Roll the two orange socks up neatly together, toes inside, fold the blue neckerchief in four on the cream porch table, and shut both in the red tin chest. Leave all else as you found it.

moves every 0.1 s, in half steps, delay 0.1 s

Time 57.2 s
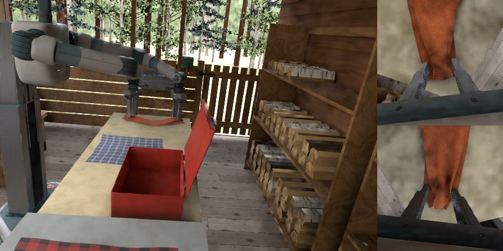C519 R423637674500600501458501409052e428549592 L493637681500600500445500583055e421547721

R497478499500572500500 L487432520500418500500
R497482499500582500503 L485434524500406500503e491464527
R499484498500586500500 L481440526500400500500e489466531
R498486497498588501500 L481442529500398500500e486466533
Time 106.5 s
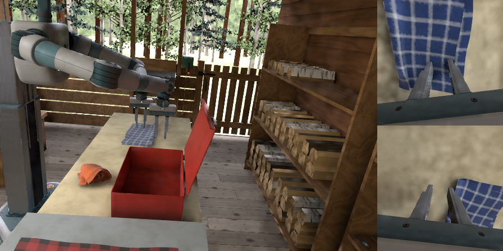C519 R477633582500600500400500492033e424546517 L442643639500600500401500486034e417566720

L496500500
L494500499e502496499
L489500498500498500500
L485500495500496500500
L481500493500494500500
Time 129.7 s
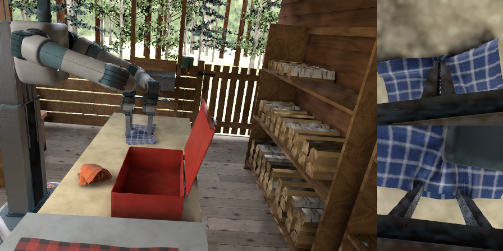C519 R430643613502600500508500400078e429551532 L458643614498600500508500400003e422572691

R497490502500500500490
R495492503500500500482
R495494503
hold
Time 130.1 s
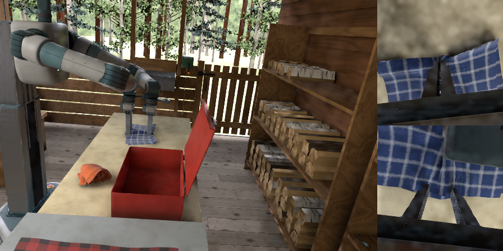C519 R430641613502600500508500400050e429550532 L458643614498600500508500400003e422572691

hold
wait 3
R498504501500500500497
R499508503
R498512501
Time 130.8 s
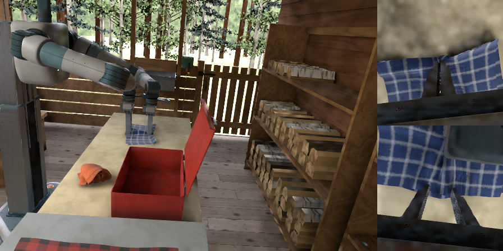C519 R430641614502600500508500400047e429550532 L458643614498600500508500400003e422572691

R498512501500500500491
hold
R496506500500500500490
hold
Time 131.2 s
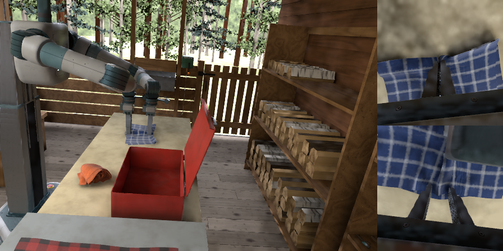C519 R430643614502600500508500400038e429551533 L458643614498600500508500400003e422572691

R496506500500500500490
hold
R497506499500500500490
R496506498
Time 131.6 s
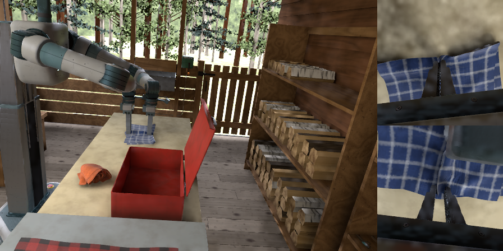C519 R430643614502600500508500400019e429551533 L458643614498600500508500400003e422572691

R496506498500500500495
R494506499500500500495
hold
hold
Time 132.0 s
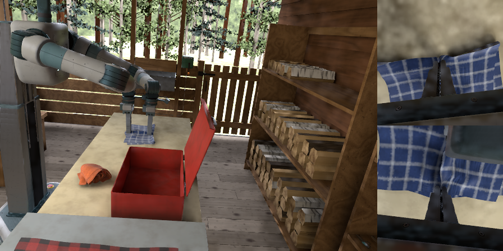C519 R429643614503600500508500400002e429551532 L458643614498600500508500400003e422572691

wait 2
R497506499500500500510
R497504499500500500523
R500504500
R502504499500500500513
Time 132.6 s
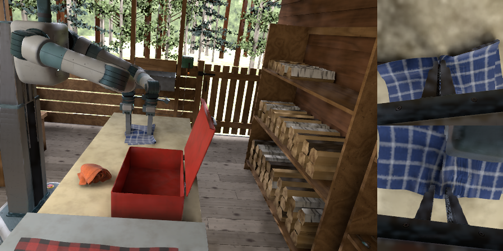C519 R429643614503600500508500400025e429551532 L458643614498600500508500400003e422572691

hold
R502504499500500500513
R502504499
R502504499
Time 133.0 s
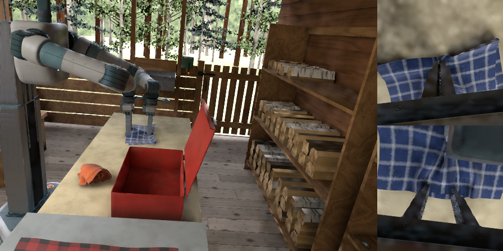C519 R430643614503600500508500400050e429551533 L458643614498600500508500400003e422572691

hold
hold
R500498500
R497492499500500500508
hold
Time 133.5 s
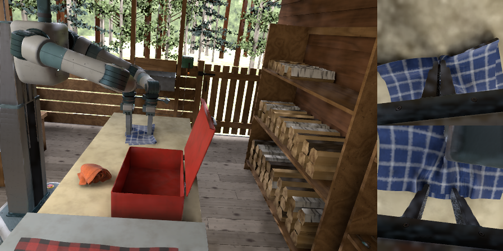C519 R430643614502600500508500400050e429551533 L458643614498600500508500400003e422572691

R498492497500500500513
R497496495
R497498495
R498502497
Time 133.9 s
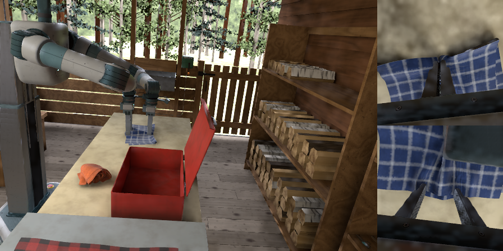C519 R430642613502600500508500400064e429550532 L458643614498600500508500400003e422572691

R499506498
R499508498
R497510499500500500495
hold
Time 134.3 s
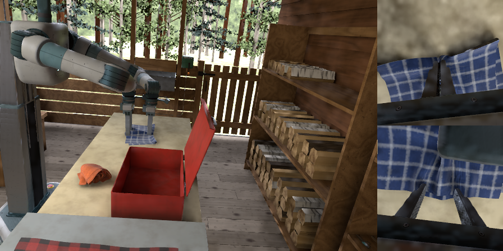C519 R430643613502600500508500400065e429551532 L458643614498600500508500400003e422572691

R498506501500502500490
hold
R497506502500500500496
hold
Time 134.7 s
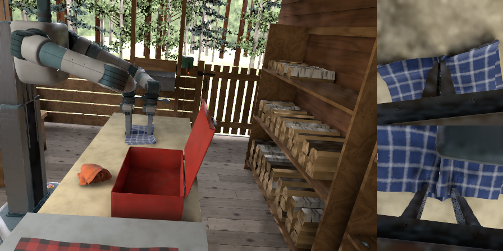C519 R430643613502600500507500400052e429551532 L458643614498600500508500400003e422572691

R496506500
hold
R497504499
R497496499
R496488500
R496478500
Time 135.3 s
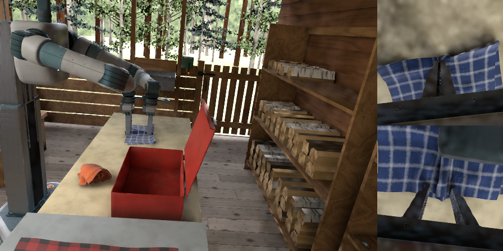C519 R430643613502600500508500400048e429551532 L458643614498600500508500400003e422572691

R498472501
R498478501
hold
R498494501
